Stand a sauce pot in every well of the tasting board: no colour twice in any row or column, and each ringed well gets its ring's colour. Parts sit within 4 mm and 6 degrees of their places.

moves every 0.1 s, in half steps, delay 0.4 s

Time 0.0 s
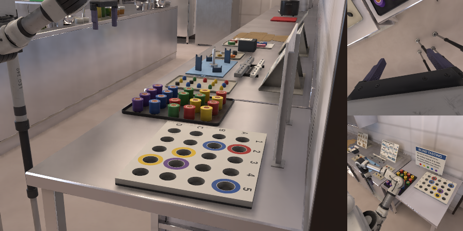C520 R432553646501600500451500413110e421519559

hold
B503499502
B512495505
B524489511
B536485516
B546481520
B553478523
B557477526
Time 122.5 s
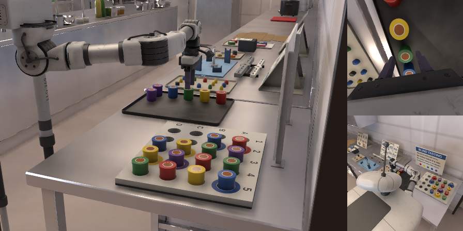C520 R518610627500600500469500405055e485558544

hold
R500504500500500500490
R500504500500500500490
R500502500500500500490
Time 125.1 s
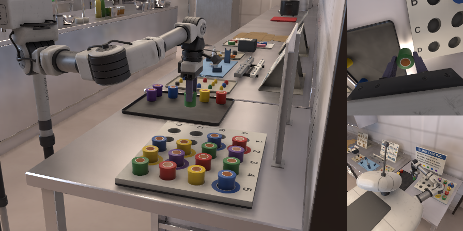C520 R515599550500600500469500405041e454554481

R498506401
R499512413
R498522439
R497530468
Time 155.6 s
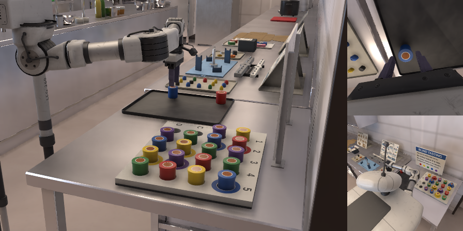C520 R502610633500600501469500405055e484555545

hold
hold
R500504500498500500490
R500504500498500500490e500508502
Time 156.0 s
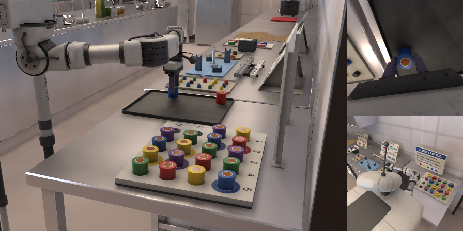C520 R502616633500600501469501405041e485558544

R500502500500500500490
R500484500
R500462498
R501436494
R504426480
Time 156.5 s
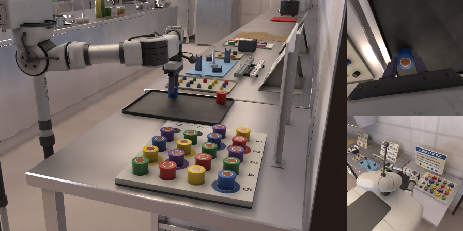C520 R502616633500600500469500405041e485559545

R509440449
R515464415
R519484397
R517494393
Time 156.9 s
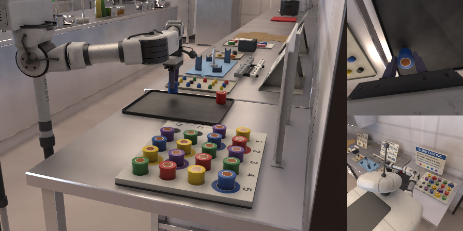C520 R502604632500600500469500405041e484553543

R517498393
R517500391
R517500391
R517500393
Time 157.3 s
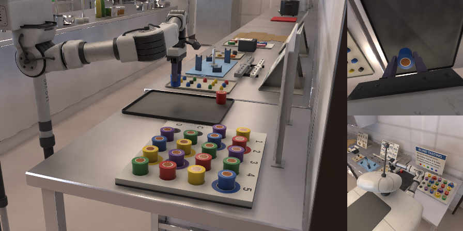C520 R505599614500600501469501405041e481551524

R517500395
R519500393e459514429
R519500393
R517500393
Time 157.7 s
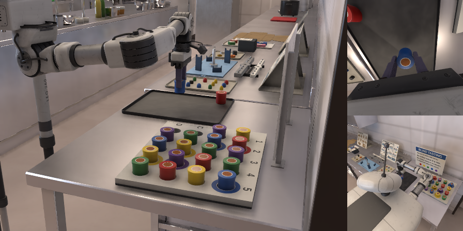C520 R509599590500600500469500405041e473552505

R517500393500500500500
R517500393
R519500393
R519500393
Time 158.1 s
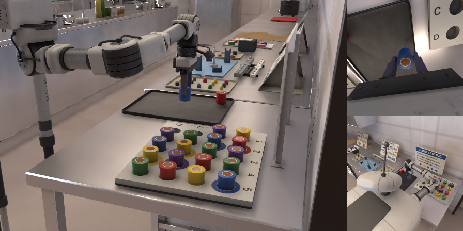C520 R513599567500600500469500405041e463555490

R516506401
R513514413
R510524439
R505530466
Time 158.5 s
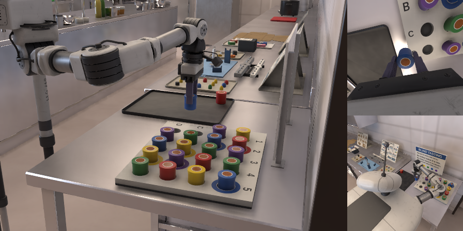C520 R517599544500600500469500405041e452556479

R501530488
R500526498
R500514500
hold
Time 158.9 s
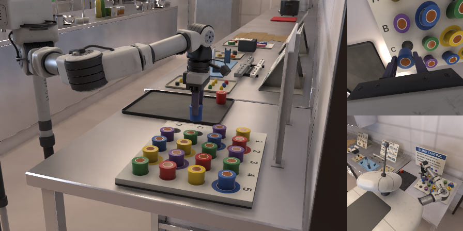C520 R519603527500600500469500405041e447559475

R500500500
hold
R500504502
R500516500
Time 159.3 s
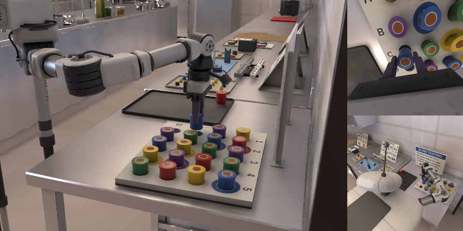C520 R519607526500600500469500405041e446560474

R502530500
R502536500
R502532500500500498514
R500520500
R500506500500500500500
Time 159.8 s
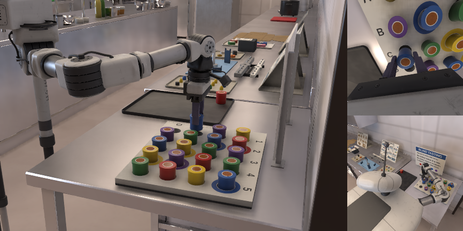C520 R519610527500600500469500405041e446562474

R500500500
hold
hold
R502476502
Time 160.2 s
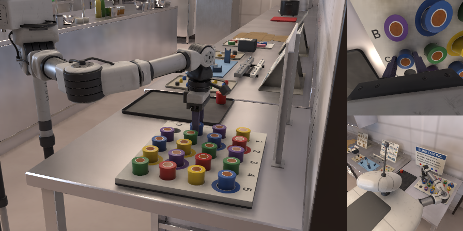C520 R520615527500600500469500405054e446564474

R503452508
R510452535
R522464565
R531482588e559492550
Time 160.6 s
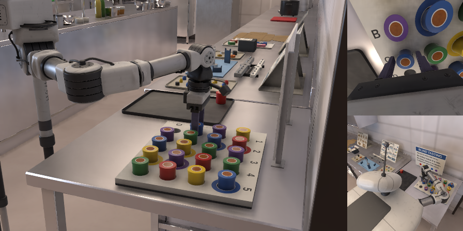C520 R520612527500600500469500405055e446563474

R534494598e566500561
R534500602
R534500602
R534500602
